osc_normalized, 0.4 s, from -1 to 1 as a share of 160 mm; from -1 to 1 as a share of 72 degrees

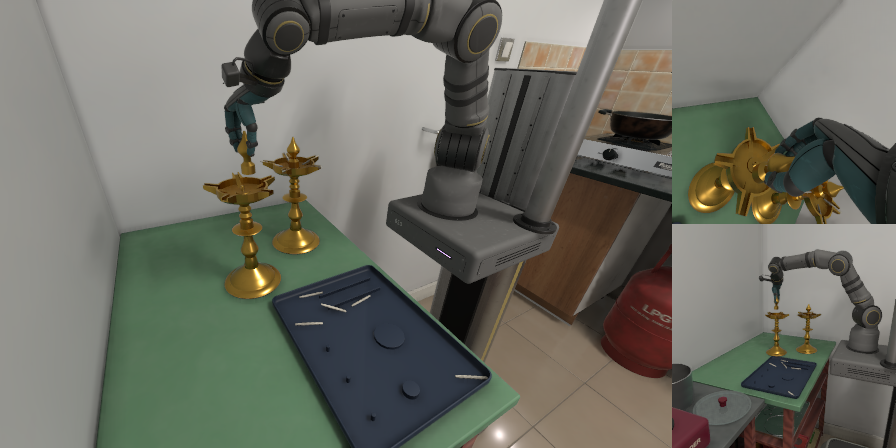R 543 -70 321, 0 -1 -100, 29 -96 1, 23, tips 13 21 104, 18 56 105, 3 57 105. Base. Camera 664 483 467, -44 -76 -48, -88 48 4

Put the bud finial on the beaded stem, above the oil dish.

[0.025, -0.083, -0.117, 0.000, 0.000, 0.000, 0.80, 0.000, 0.000, 0.000, 0.000, 0.000, 0.000, 0.000, 0.000, 0.000, 0.000, 0.000, 0.000]
